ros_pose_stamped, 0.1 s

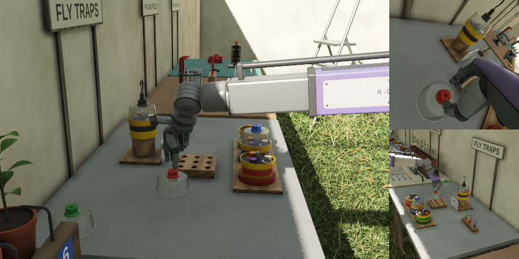R 720 -229 95, 0 1 -100, 34 -94 -1, 37, tips 15 21 122, 24 73 123, 6 73 122, -8 31 78, -18 32 70. Base. Camera 624 820 521, 3 -95 -30, -100 -4 0
pose: {position: {x: 0.7204, y: -0.2285, z: 0.0947}, orientation: {x: -0.985, y: -0.173, z: 0.000, w: 0.006}}
gripper: {position: 0.0372}
thumb: {thumb_x: 0.0147, thumb_y: 0.0211, thumb_z: 0.1215}
index: {index_x: 0.0235, index_y: 0.0733, index_z: 0.1226}
middle: {middle_x: 0.0062, middle_y: 0.0733, middle_z: 0.1223}
ring: {ring_x: -0.0082, ring_y: 0.0310, ring_z: 0.0782}
little: {little_x: -0.0182, little_y: 0.0323, little_z: 0.0705}
base: {forward: 0.0000, left: 0.0000, turn_left: 0.000}

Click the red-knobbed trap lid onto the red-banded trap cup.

pose: {position: {x: 0.7207, y: -0.2290, z: 0.0918}, orientation: {x: -0.985, y: -0.173, z: 0.002, w: 0.004}}
gripper: {position: 0.0374}
thumb: {thumb_x: 0.0148, thumb_y: 0.0210, thumb_z: 0.1216}
middle: {middle_x: 0.0062, middle_y: 0.0734, middle_z: 0.1223}
ring: {ring_x: -0.0083, ring_y: 0.0314, ring_z: 0.0771}
little: {little_x: -0.0177, little_y: 0.0326, little_z: 0.0703}
